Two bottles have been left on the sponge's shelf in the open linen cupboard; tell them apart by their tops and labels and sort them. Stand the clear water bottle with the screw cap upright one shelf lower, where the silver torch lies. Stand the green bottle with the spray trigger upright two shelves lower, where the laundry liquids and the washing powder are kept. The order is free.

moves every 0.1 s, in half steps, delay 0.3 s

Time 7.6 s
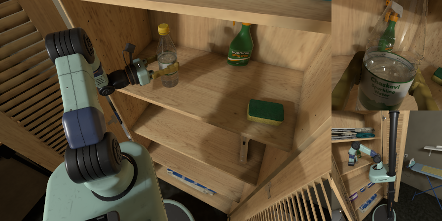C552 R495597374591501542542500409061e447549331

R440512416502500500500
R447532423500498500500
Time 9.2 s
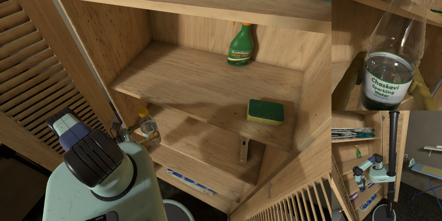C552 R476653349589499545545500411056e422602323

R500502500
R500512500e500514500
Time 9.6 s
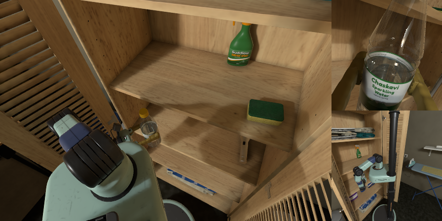C552 R476653349589500545545500411056e422602323

R500550500e502552498
R500550500e502550498
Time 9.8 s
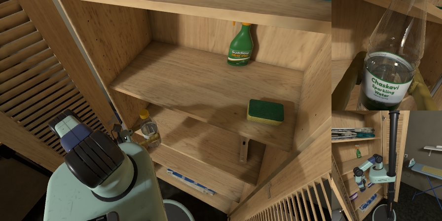C552 R476656349589500545545500411056e422605323

R500542500e500542500
R500538500e498536502
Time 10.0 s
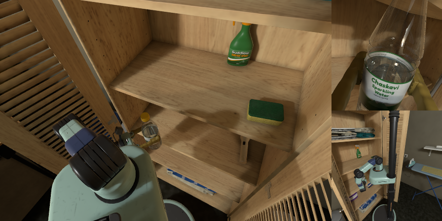C552 R476662349589500545545500411056e422611323

R500540500e498540502
R500544500e500544500
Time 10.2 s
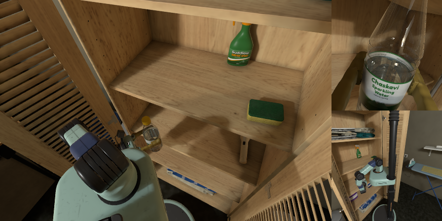C552 R476667349589500545545500411056e422616323

R500544500e500544500
R500542500e500542500
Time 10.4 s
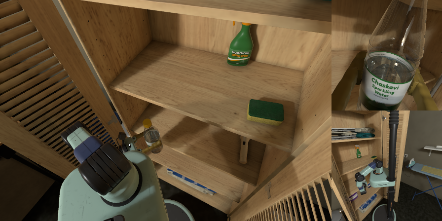C552 R476671349589500545545500411056e422620323

R500536498e498536502
R500524498e495524503
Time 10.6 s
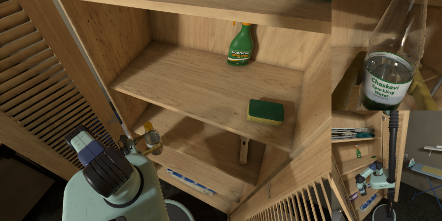C552 R476677349589500545545500411056e422625323

hold
hold
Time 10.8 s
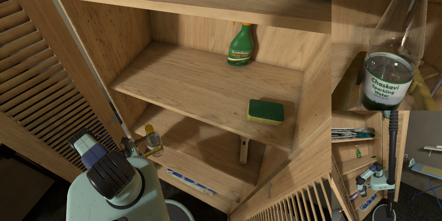C552 R476680349589500545545500411056e422629323

hold
R502500500
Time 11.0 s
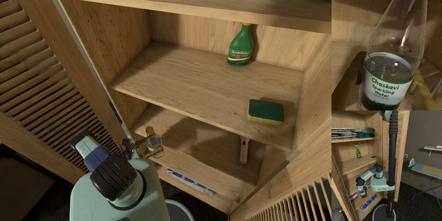C552 R476681349589500545545500411056e421630323

hold
R505500507
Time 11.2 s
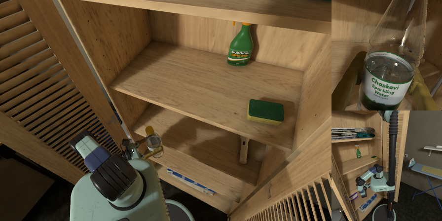C552 R476681349589500545545500411056e422630323

R522500530500494500500
R540500555500490500500
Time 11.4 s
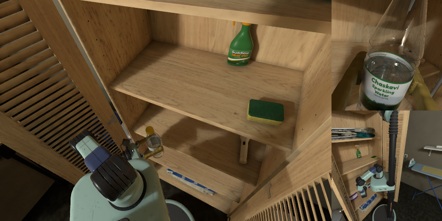C552 R476681349589500545545500411056e422630324

R553500575500486500500
R560500584500482500500
